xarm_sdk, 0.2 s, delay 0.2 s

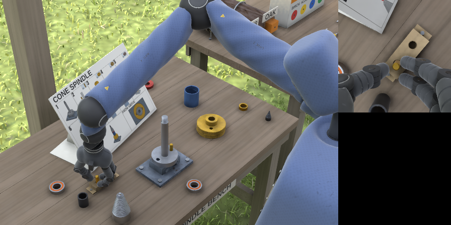R 748 137 49, 21 -11 -97, -81 -58 -10, 16, tips 0 -20 177, 15 18 178, -15 18 178. Base. Camera -254 856 1297, 53 -57 -62, -73 -69 1
arm.set_servo_cartesian([748.1, 137.4, 49.1, -173.9, -12.0, -55.5])
arm.set_gripper_position(87)
arm.move_thumb(0.0, -20.0, 176.9)
arm.move_index(15.2, 18.2, 177.9)
arm.move_middle(-15.2, 18.0, 177.7)
base.move(0.0, 0.0, 0.0)

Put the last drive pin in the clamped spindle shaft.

arm.set_servo_cartesian([747.7, 137.9, 49.4, -173.9, -12.1, -55.5])
arm.set_gripper_position(28)
arm.move_thumb(0.0, -14.1, 175.9)
arm.move_index(15.2, 13.2, 177.9)
arm.move_middle(-15.2, 14.0, 177.7)
base.move(0.0, -0.1, 0.0)
